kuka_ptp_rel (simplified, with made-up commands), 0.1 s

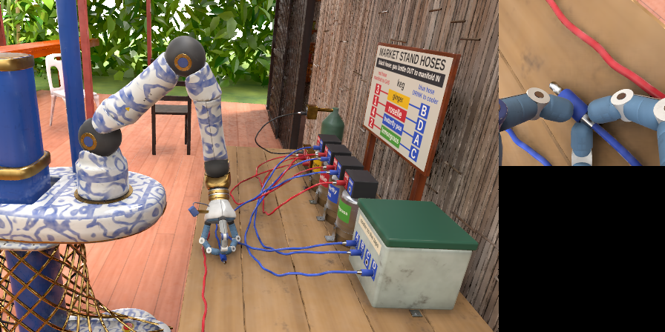R joints 17 40 19 133 88 -49 166, 412 -143 9, 11 -60 -79, -14 78 -61, 14, tips 0 -17 133, 12 7 133, -12 7 133. Torso joints 499. Base. Camera 404 -1018 606, 7 93 -36, 100 -4 7

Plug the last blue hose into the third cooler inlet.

GRIP(10.6)
SET_middle({middle_x -4.2, middle_y 2.7, middle_z -0.7})
